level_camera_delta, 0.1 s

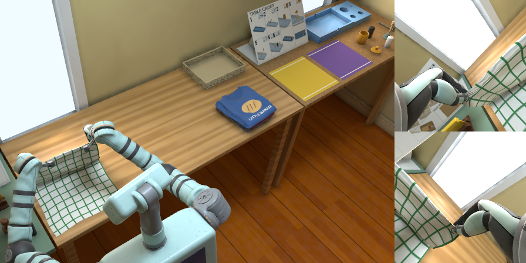R -362 1312 1147, -11 98 14, -59 -18 78, 0, tips 11 31 105, 15 42 105, 4 41 106. L -573 1314 993, -11 98 14, 59 18 -79, 0, tips 12 -32 105, 17 -43 106, 2 -39 106. Base. Camera 1491, 4 73 68, 100 -6 0

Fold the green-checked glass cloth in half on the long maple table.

R508518491502500502501t502519493i502488495m500494497 L507517490503500502500t502483494i500513495m502505497 B500500500
